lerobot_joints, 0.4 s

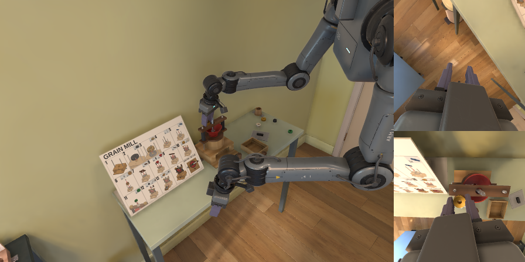R joints 18 4 -19 82 -16 -88 58, 554 -154 242, 21 -10 -97, -42 -91 1, 29. L joints -8 -1 3 97 3 -74 -3, 435 270 167, 26 2 -97, 6 -100 0, 34. Torso joints 703. Base. Camera 300 790 908, 25 -77 -59, -96 -25 -9
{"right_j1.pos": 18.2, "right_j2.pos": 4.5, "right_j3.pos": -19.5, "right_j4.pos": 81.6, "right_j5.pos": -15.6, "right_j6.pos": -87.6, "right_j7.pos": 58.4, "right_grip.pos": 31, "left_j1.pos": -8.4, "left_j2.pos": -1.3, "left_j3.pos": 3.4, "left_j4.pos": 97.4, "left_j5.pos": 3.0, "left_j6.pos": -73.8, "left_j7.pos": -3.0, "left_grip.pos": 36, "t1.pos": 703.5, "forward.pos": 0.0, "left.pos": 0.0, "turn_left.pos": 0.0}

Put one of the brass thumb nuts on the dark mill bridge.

{"right_j1.pos": 22.6, "right_j2.pos": 2.6, "right_j3.pos": -17.5, "right_j4.pos": 72.6, "right_j5.pos": -17.2, "right_j6.pos": -83.7, "right_j7.pos": 54.6, "right_grip.pos": 19, "left_j1.pos": -8.4, "left_j2.pos": -1.3, "left_j3.pos": 3.4, "left_j4.pos": 97.4, "left_j5.pos": 3.0, "left_j6.pos": -73.9, "left_j7.pos": -3.0, "left_grip.pos": 36, "t1.pos": 703.5, "forward.pos": -0.1, "left.pos": 0.0, "turn_left.pos": 0.0}
